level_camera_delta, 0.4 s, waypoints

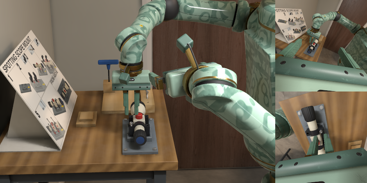R -26 562 1253, -1 100 0, -100 -1 -3, 18. L 86 339 958, -22 18 96, 96 -10 24, 110. Base. Camera 666, -1 37 93, 100 1 0

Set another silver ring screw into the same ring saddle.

R510422549500501500500 L500500500 B500500500
